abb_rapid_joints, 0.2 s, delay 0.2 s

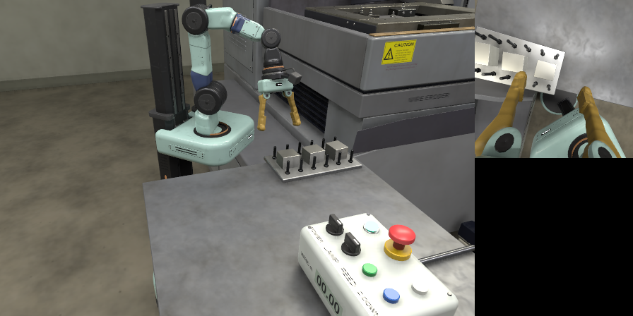R joints -16 -15 126 -21 59 70, 283 -7 132, 26 -25 -93, -69 -72 0, 90. Torso joints 560. Camera 602 -849 520, -41 77 -49, 88 47 -1
MoveAbsJ [-16.3,-14.5,126.4,-21.3,59.4,69.5], vmax, fine, tool0;
g_MoveTo 90.0;
Set_torso [559.5];

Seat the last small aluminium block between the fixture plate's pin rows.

Stop;
